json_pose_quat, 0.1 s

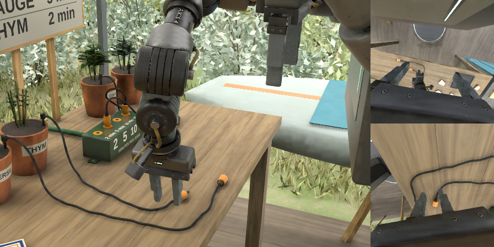R 446 -26 50, -1 -24 -97, 100 -7 0, 31. L 243 64 360, 0 0 -100, 12 99 0, 110. Camera 203 788 562, 23 -89 -39, -97 -26 2
{"right": {"position": [0.446, -0.026, 0.050], "rotation": [0.083, 0.727, 0.676, -0.087], "gripper": 0.031}, "left": {"position": [0.243, 0.064, 0.360], "rotation": [0.000, 0.061, 0.998, 0.000], "gripper": 0.110}}

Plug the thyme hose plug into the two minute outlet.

{"right": {"position": [0.446, -0.035, 0.050], "rotation": [0.085, 0.741, 0.660, -0.094]}}
